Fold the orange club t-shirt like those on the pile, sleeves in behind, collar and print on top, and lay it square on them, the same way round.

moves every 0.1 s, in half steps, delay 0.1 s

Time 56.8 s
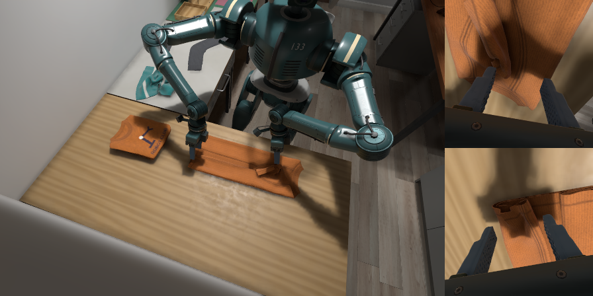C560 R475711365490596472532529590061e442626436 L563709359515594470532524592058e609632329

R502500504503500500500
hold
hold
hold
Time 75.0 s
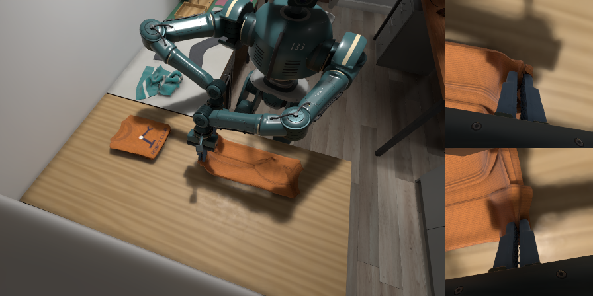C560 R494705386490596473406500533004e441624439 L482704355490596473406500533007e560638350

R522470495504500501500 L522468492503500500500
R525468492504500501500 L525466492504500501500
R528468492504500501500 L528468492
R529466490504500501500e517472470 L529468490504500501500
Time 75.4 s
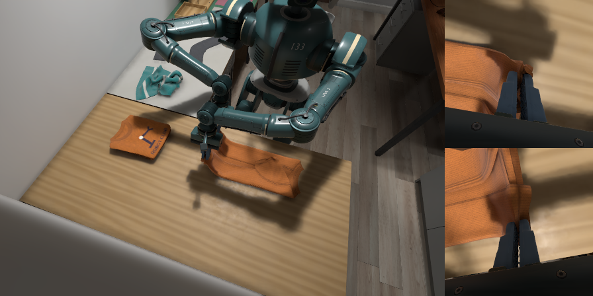C560 R498698384490596475405498533004e443620434 L487698354490596476406498533007e565634345

R533468491504500501500e525472464 L532468490504500501500
R536468488504500501500 L536468488506500502500
R540470487504500501500 L540470487506500502500
R543470486506500502500 L541470485506500502500
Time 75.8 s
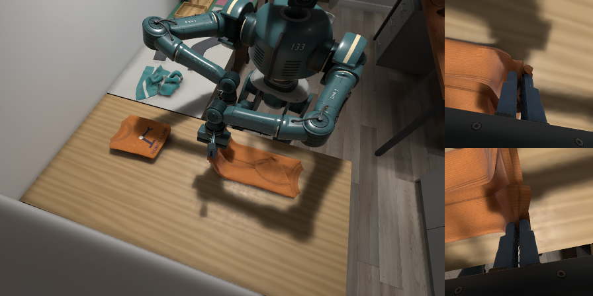C560 R505691382489597478405497533004e448615427 L494691351489597479406496533007e572631340

R547472487506500502500 L546472486504500501500
R547474487506502502500 L547472485504500501500
R548478486506500502500 L547476485506500502500
R548482486506500502500 L547484485506500502500
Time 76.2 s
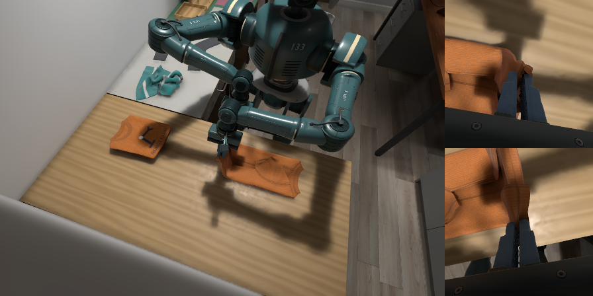C560 R513686379487597481406494533004e456611417 L502685348487597482406494533007e583628335

R548488486 L548490486506500502500
R547494485503500503500 L547494487506500502500
R546496486506500502500 L546496486506500502500
R546498486506500502500 L544498485
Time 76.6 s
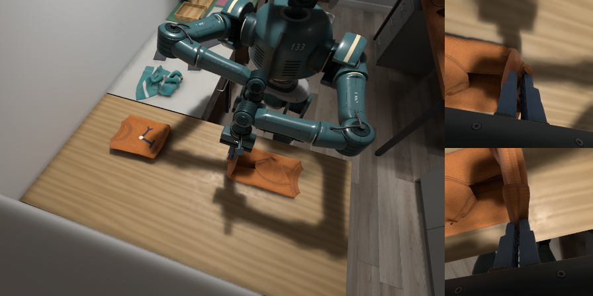C560 R523682376486598485406491533004e465610409 L512682345485598486406491533007e595628331

R543498486504500501500 L543498486504500501500
R542498488503500503500 L542498488504500501500
R537498490503500503500 L539498488503500503500
R535500490 L533500489503502503500
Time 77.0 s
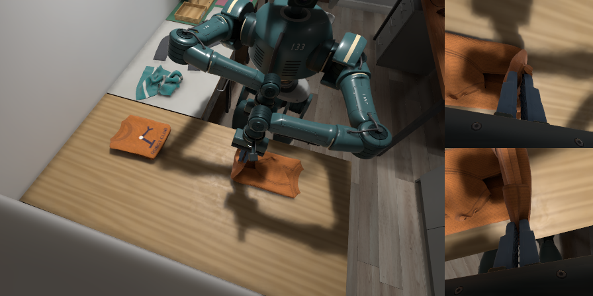C560 R534682373484598489406488533004e474610402 L522681342484598490406488533007e605629329

R529500490503500500500 L529500490
R525500492 L525500492503500500500
R517500496502500501500 L517500496
hold
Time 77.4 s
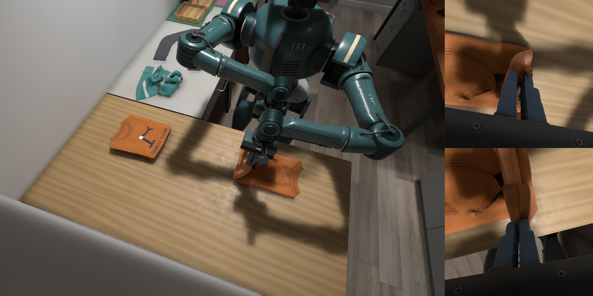C560 R540682371483598491406487532004e481611398 L529681340482598492407486533007e613629329

hold
hold
hold
hold
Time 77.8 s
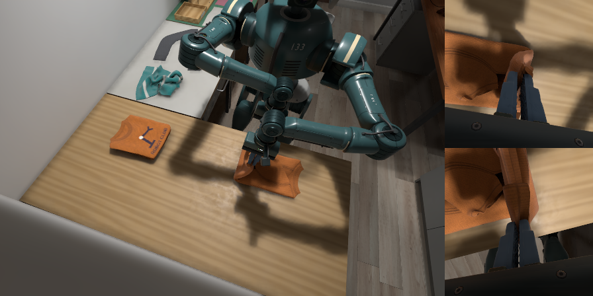C560 R541682370482598491406486532004e482611398 L530681339483598492407486533007e614629329

R497500500 L497500500
R493500502500502500500 L493500502 B499501502
R489500504 L486500504502502501500 B499503504
R485500506502504501500 L481500507 B499505507
R478500508502504501500 L474500509500504500500 B499507510
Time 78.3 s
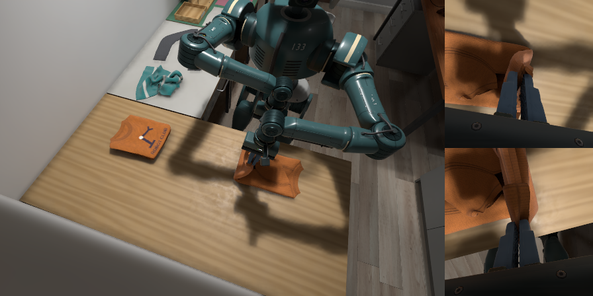C560 R541682371483598491406486532004e481611398 L529681340482598492407486533007e614630329

R471500510500506500500 L467500511500506500500 B498508512
R467500511500506500500 L460500513499506502500 B498509514
R462500515500506500500 L455500517499506502500e455492501 B498510516
R457500516500506500500 L450500518500508500500 B498512518
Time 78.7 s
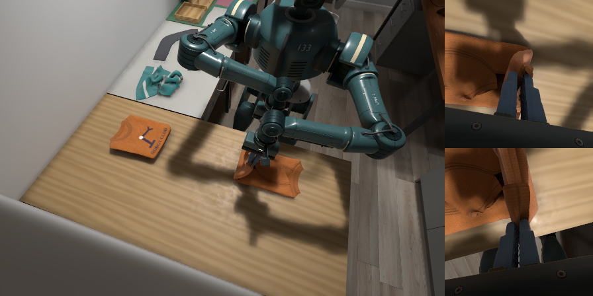C560 R541682370482598491407486533004e481610396 L529681340482598492407486533007e614630330

R455500517500508500500e462490526 L446500520500508500500 B498513520
R453500518502510501500 L442500522500508500500 B497514521
R449500520502510501500 L439498522500508500500 B497514523
R446498520500508500500 L437498525500510500500 B497515523
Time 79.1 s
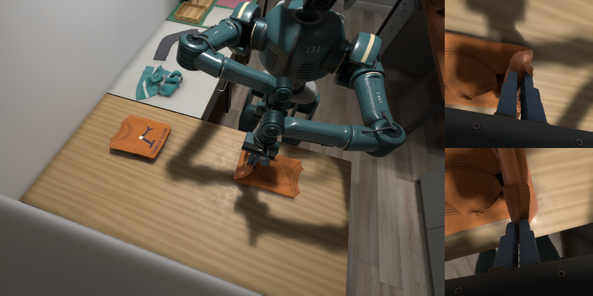C560 R541682370482598491407486533004e481609394 L529681339483598492407486533007e614629331

R446498520500508500500 L435500524499510502500 B497515524
R445500522502510501500 L435500524500510503500 B496516524
R445500522502510501500 L435500524502510501500 B496516524
R446500520500510500500 L435500524500510500500 B497516523
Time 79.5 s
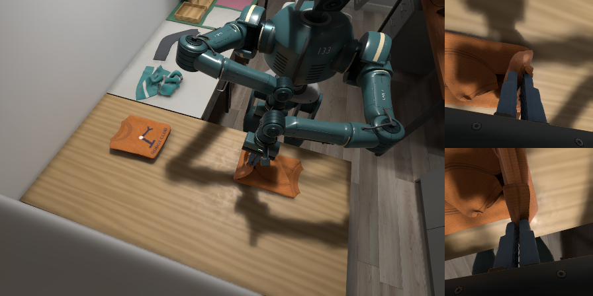C560 R541682370482598491406486532004e481609393 L529681339482598492407486533007e615629335

R448500519500510500500 L437500523500508500500 B497515523
R448500519500508500500 L441500521499508502500 B497514522
R452500517502508501500 L446498520499508502500 B497513521
R455500517500508503500e466496534 L446500520500508500500 B498513519
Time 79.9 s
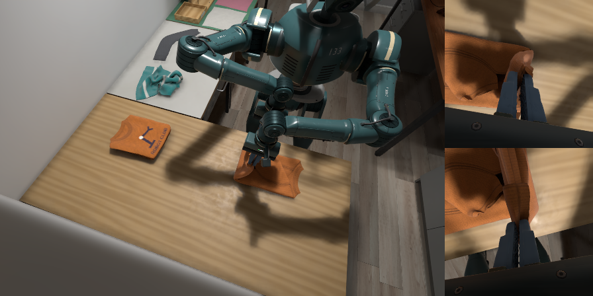C560 R541682370483598491406487532004e481609393 L530681339482598492407486533007e615629340

R459500515499508502500e469494534 L450500518500506500500 B498512518
R464500512500506500500 L459500515500506500500 B498510516
R468500513500504500500 L463500513499506502500 B498509514
R474500509500504500500 L467500511 B499507511
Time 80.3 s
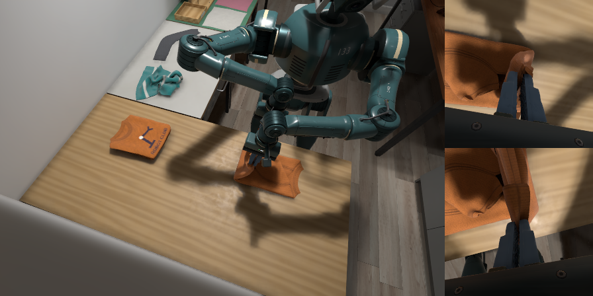C560 R541682370482598491406486532004e481609394 L530681339483598492406486532007e616629344

R481500507500504500500 L475500508500504500500 B499506509
R486500504 L483500504 B499504506
R490500502 L492500504 B499503504
R496500502 L496500502
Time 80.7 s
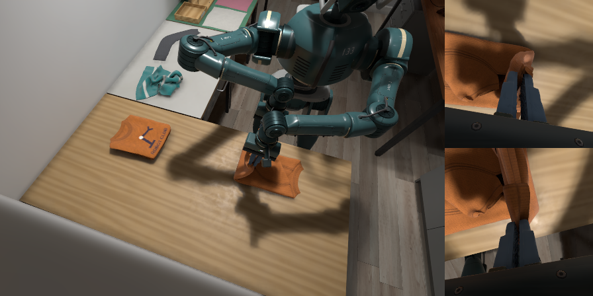C560 R542682370482598491406486532004e481610395 L530681339483598492407486533007e616629347

L499500502
hold
L500500500
hold
R500500500
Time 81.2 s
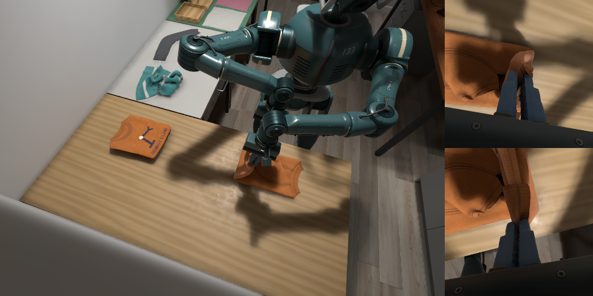C560 R542682370482598491406486532004e481610395 L530681339483598492406486532007e616629348

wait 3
R508502496502500501500 L508500499500500503500
R518502494503502503500 L517500499502500504500
R523504491503502505500 L524502494503500505500
R525506492505502507500 L525506492503500505500
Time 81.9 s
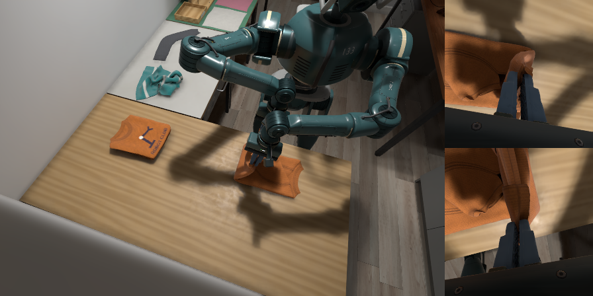C560 R543682370482598492406485532004e483610392 L532681339481598492407485532007e618629346

R526506493505500507500 L525508492503500505500
R528508492503500505500 L526508493505500507500
R529508490503500505500 L528508492505500507500
R531510492505500507500 L531510492505502507500
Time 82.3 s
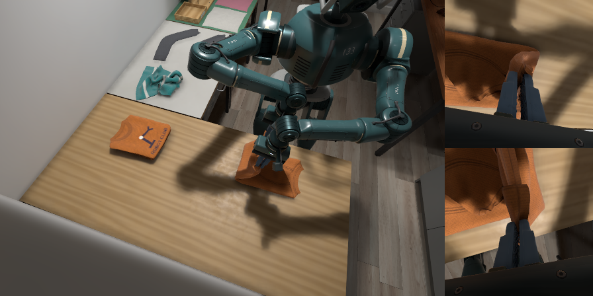C560 R548683368477597495407480532004e491610385 L536682337478597494407480532007e626631343

R531512492505500507500 L532512490506502508500
R532514490505500509500 L533514489506500508500
R533516489505502509500 L532516490506500508500
R535516490506502508500 L533518491505500509500
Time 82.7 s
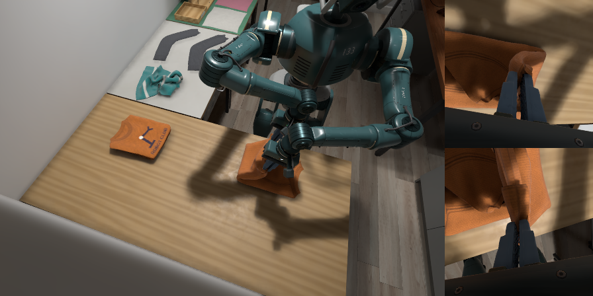C560 R555686366471596499409473531004e500611378 L544685335472596499409473531007e635635341

R533518491505500507500 L533518491505500509500
R533518491504500508500 L533518491505502509500
R533520491505500509500 L533522491506502508500
R532524490505500509500 L532524490506500508500
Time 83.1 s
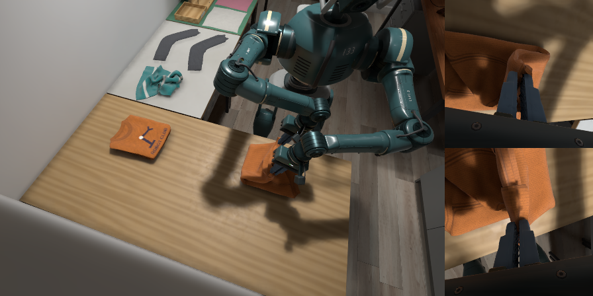C560 R562689363466594502411467531004e511614371 L551689333465594503411466531007e646639340

R532528490505500509500 L532528490505500509500
R531530492505502509500 L531530492505502509500
R531530492505502509500 L531532492505502509500
R529532493505502509500 L529532493505500509500
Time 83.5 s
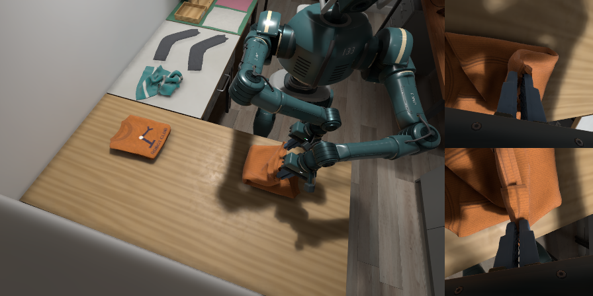C560 R569695361459591506414459530004e523618367 L558694331459591507414459530007e655644340

R528532492505500509500 L529532493505500509500
R528534492505500507500 L528534492505500509500
R525532492505500507500 L525532492504502508500
R521530494504500508500 L521530494504502508500
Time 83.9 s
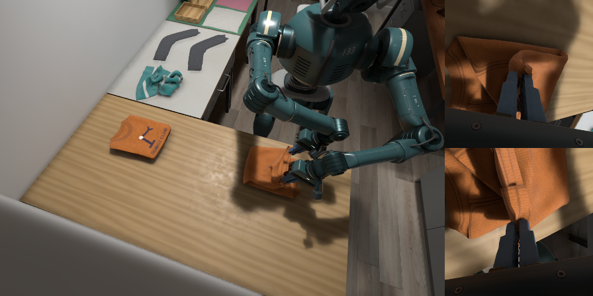C560 R575702360453588510417452529004e533624365 L564701329453588510417452528006e663650342

R518528494502500507500 L518528494502500507500
R518526494500500506500 L518528494503500505500
R517526496500500506500 L515526494502500507500
R515524494500500506500 L515524497
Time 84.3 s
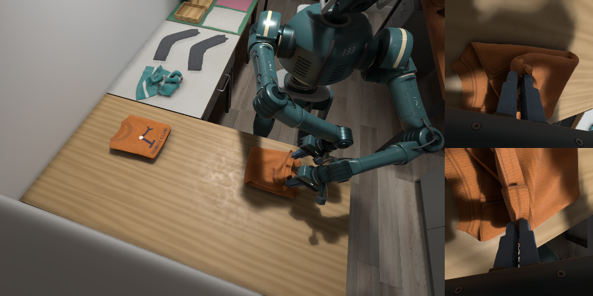C560 R579708358448585512420447528004e541629364 L568707328448585513420447528006e668654345

R514522496502500504500 L514522496502500504500
R511520496502500504500 L511520496502500504500
R508518496502500504500 L508518496502500504500
R508518496502500504500 L510518498502500504500
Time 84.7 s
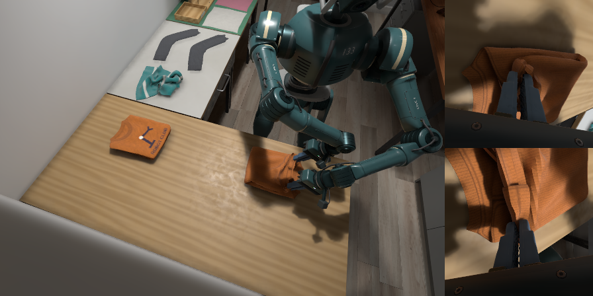C560 R582713357445583513422444527004e547633365 L570712327445583514422444527006e671657347

R507516498502500504500 L508516499502500504500
R506514500 L507514498
R504508498
hold
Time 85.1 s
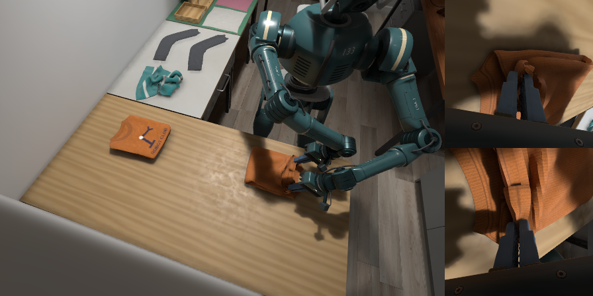C560 R583716357443581514423441527004e551637365 L572715326443581514423442526006e672659348

R500500500 L500500500
hold
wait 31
L498502499500500503500
R501500498500500503500
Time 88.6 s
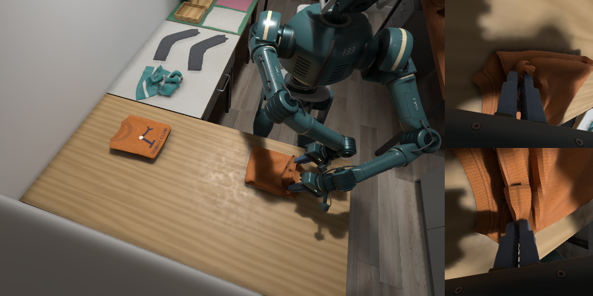C560 R583717357443581514423442527004e551637365 L572716326443581514423442526006e672659348

R500500497 L500500497
R500500497 L501498496
R500500497 L500498494
R501498496500500500509
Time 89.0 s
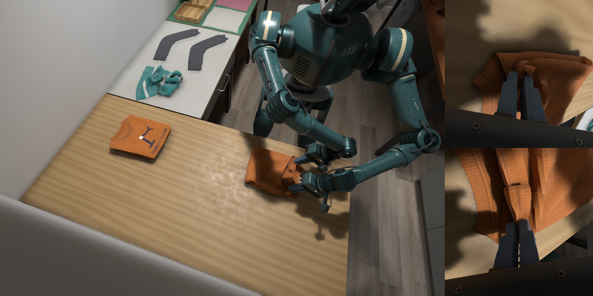C560 R583717356442580514424441527004e552637365 L572716326442580514424441526006e673660348

R503498497 L503498497
R504496498500500497512 L504496498498500499510
R506494500498500496500 L504494498
R504492498498500496519 L504492498498500496519
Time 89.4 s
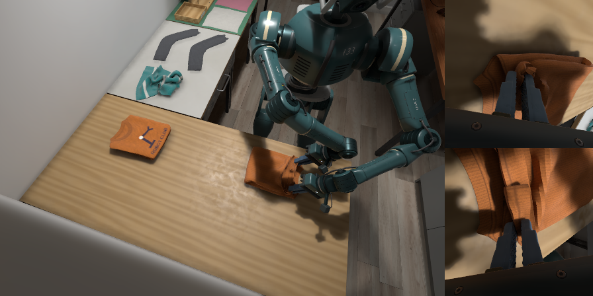C560 R584716355443581514424441526013e552637365 L572715325443581514424441527013e673659348

R504492498500500494500 L507492498498500493500
R505490497498500493520 L506490500496500492521
R504490498496500489500 L503492500498500490500
R503490500495500488519 L501490498497500487519
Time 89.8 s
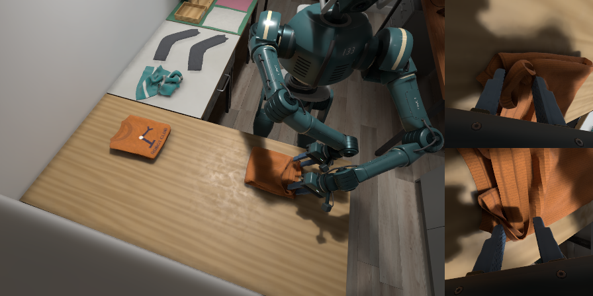C560 R585715355446583513422444527036e550635365 L573714324445583513422444527037e673657347

R503490500494500485500 L501492498496500483500
R501490498494500482518 L503490497493500481518
R500492500494500479500 L503492500493500481500
R500494500494500479515 L500492500493500481515
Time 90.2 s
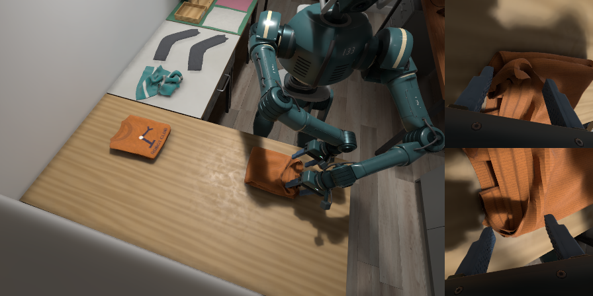C560 R585712355456589509416455529068e544632364 L574712324456589510416455529069e669654345

R498496499493500481500e464482499 L499494502493500481500
R497496500494500482512 L497494500494500482511
R496496502496500483500 L496496502496500483500
R496496502496500483507 L494496500496500483508
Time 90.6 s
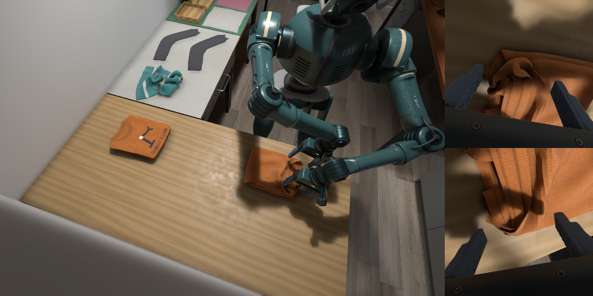C560 R585711355469595505410469531092e535629364 L574710324468595505410468531092e664650342

R496496502494500485500 L494496500496500483500
R494496500496500486506 L496496502494500485505
R494498500495500488500 L496498502495500488500
R496500502496500489500 L496500502496500489500
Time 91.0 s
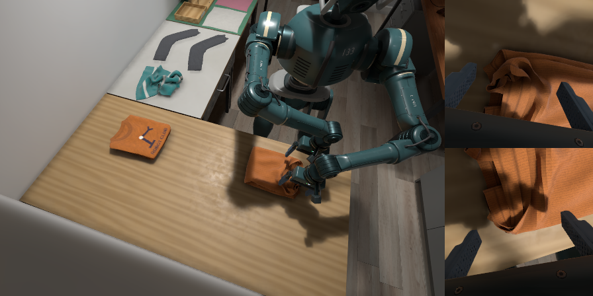C560 R584710355480598501407480532105e527628365 L573710325480598501407480532105e658647341

R499500502498500493500 L497500500498500493500
hold
R500500500
hold
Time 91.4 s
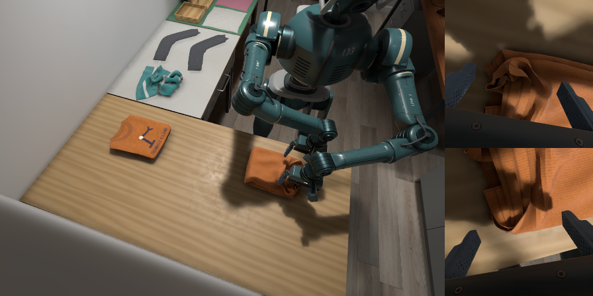C560 R584710356485599499406486532105e524628366 L572710325485599499407486532105e655646341

R497500500 L499500502
R493500499498500496500 L495500506502500494500
R487500497494500492500 L489498509505502488500
R480498496491500489500 L484496513506502484500
